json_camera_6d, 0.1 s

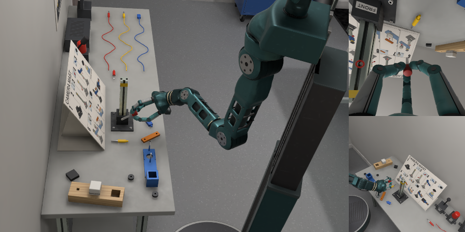R -161 -11 1768, -91 41 4, 15 43 -89, 13, tips 0 -12 151, 13 7 152, -15 9 152. Base. Camera 1360, 12 -73 -68
{"arm": {"position": [-0.161, -0.011, 1.768], "rotation": [0.384, 0.805, 0.452, 0.153, 0.427, -0.891], "gripper": 0.013, "thumb": [0.000, -0.012, 0.151], "index": [0.013, 0.007, 0.152], "middle": [-0.015, 0.009, 0.152]}, "base": [0.000, 0.000, 0.000]}

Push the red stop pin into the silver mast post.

{"arm": {"position": [-0.136, -0.042, 1.804], "rotation": [0.261, 0.938, 0.230, 0.110, 0.208, -0.972], "gripper": 0.012, "thumb": [0.000, 0.009, 0.138], "index": [-0.016, -0.007, 0.131], "middle": [0.014, -0.008, 0.131]}, "base": [0.000, 0.000, 0.000]}
